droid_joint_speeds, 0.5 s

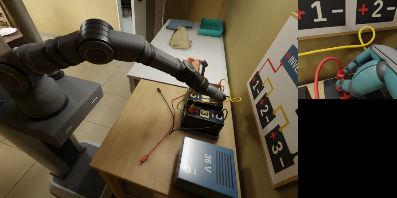R joints -16 64 23 63 79 -28 -27, 687 295 121, 42 55 -72, 80 -60 1, 1, tips 12 30 104, 14 49 105, 5 38 53. Torso joints 581. Base. Camera 532 -217 545, -22 67 -71, 95 32 2

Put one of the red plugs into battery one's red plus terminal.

[-0.04, 0.05, -0.03, -0.03, -0.07, -0.02, 0.07, 1.00, 0.000, 0.000, 0.000, 0.000, 0.000, 0.000, 0.000, 0.000, 0.000, -0.001, 0.000, 0.000, 0.000]
